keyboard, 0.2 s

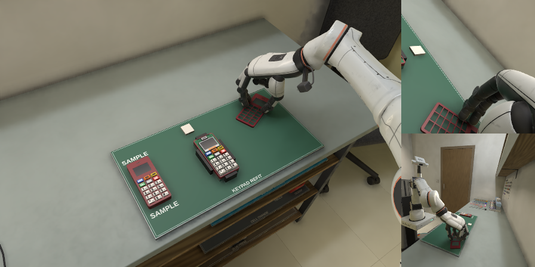R 194 653 656, -2 100 2, -83 -3 55, 38, tips 21 38 177, 34 95 179, 9 99 178, -14 57 86, -30 57 77. Base. Camera 688, 3 77 63, 100 -5 0

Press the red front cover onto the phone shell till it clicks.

> a1 r5 x14 ring 0 0 -1 little 0 0 -1
